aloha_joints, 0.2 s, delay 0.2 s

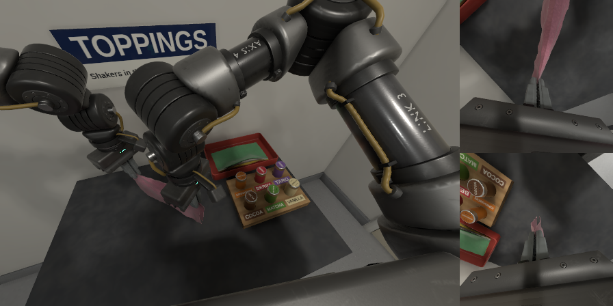R joints 120 -8 -94 117 -69 22 161, 329 49 191, 0 0 -100, -84 54 0, 3. L joints 124 34 -114 122 -72 21 53, 452 233 190, 0 0 -100, -84 55 0, 3. Torso joints 671. Base. Head -9 46. Camera 130 -12 568, 69 -11 -72, -15 -99 0
[2.156, 0.586, -1.990, 2.129, -1.249, 0.365, 0.920, 0.02, 2.088, -0.139, -1.638, 2.047, -1.198, 0.384, 2.818, 0.02, 0.671, 0.000, 0.000, 0.000, -0.151, 0.800]

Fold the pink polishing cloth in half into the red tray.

[2.156, 0.587, -1.990, 2.129, -1.250, 0.364, 0.918, 0.00, 2.088, -0.139, -1.638, 2.047, -1.198, 0.385, 2.819, 0.00, 0.671, 0.000, 0.000, 0.000, -0.151, 0.800]
